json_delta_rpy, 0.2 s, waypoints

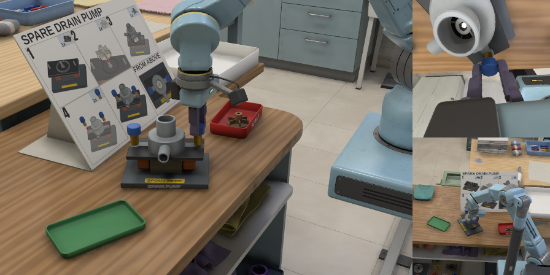R 405 383 108, 0 0 -100, 15 -99 -1, 25. Camera -48 1151 547, 43 -78 -46, -87 -49 1

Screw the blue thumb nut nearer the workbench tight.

{"arm": {"position": {"x": 10.4, "y": -1.9, "z": -0.1}, "rotation": {"roll": 0.0, "pitch": -0.8, "yaw": -48.8}, "grip": 0.00}}
